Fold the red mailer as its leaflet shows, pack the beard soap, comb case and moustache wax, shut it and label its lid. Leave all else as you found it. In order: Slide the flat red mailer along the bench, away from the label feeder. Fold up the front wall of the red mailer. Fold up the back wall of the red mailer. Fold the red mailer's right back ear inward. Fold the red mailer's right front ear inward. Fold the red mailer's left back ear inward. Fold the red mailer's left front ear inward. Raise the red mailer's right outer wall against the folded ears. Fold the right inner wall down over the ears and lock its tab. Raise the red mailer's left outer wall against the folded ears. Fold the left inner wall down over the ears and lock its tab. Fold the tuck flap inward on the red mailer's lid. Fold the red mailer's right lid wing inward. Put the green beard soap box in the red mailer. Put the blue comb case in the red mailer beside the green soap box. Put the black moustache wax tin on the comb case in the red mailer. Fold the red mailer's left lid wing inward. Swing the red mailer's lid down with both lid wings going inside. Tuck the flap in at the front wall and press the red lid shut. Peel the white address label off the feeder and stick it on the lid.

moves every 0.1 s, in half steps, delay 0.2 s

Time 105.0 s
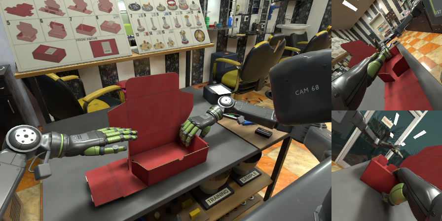C529 R524620396452582468433443453028t515530624i521575625m504570625r488570621l472576609e624601387 L458601354532593521422538449030t556396574i527357597m505346602r483355597l460378586e426588264

Ri500492500l500494500
R502508500t500493501i500494500m500498500l501495500
Rt500493501i500495500 Lt501500500
Ri500495500m500499500
Rt500493502l500499501 Lt510506503i499504505m500502502r500501500
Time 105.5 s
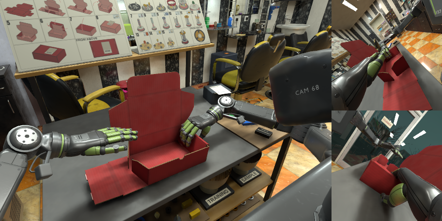C529 R524619396452582468433443453028t515527623i521570625m504570625r488570621l472571609e624601387 L458602355532593521422538449029t555396574i527357597m505346602r483355597l460378586e426588265

Rm500501500 Lt522530519i497513514m500510510r500504504l500500501
Rt499492502 Lt516559537i495528523m499524518r502515513l503504506
Lt485584547i496529521m499537520r504526519l507511512
Rt499491501i499498499l500500499 Lt447588534i497520512m500534513r504532519l509513513
Lt448562516i499514506m500523506l508513511
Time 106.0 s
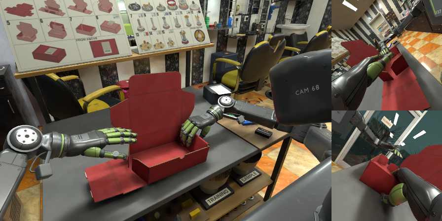C529 R524619396452582468433442453027t515527624i521568626m504569625r488570621l473570610e624601387 L458602355532593521422538450043t575421590i524369610m504357612r483360602l461378587e427588265

Rt499490501l500501500 Lt462532502i499507503m500511502r501513505l505508506
Ri500499500 Lt484514497
Rt499489501 Lt491506498m500502500l502502501
Rt500488501
hold
